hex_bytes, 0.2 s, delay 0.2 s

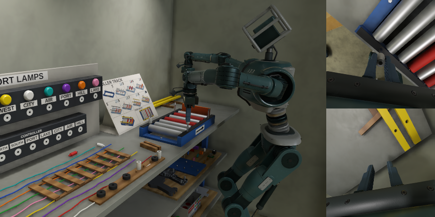R 202 394 2192, 0 100 0, -56 0 83, 30. L 140 424 1360, 1 100 0, 0 0 100, 18. Base. Camera 1365, 1 27 96, 100 -4 0

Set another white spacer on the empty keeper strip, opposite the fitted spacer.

800800800800800800B9381580181C800800800EE0800800800
